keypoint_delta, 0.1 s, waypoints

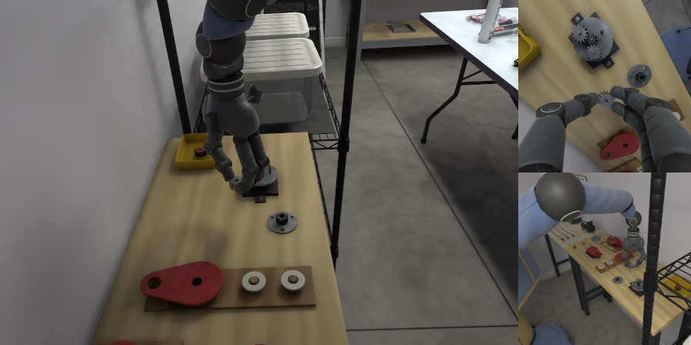R -69 446 596, 0 100 0, 76 0 -65, 19, tips 0 -21 177, 15 19 178, -15 23 178. Base. Camera 543, -3 59 80, 100 5 0

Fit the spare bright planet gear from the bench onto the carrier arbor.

R534500549517501496487501506t500512496i500493497m500489496 B500500499
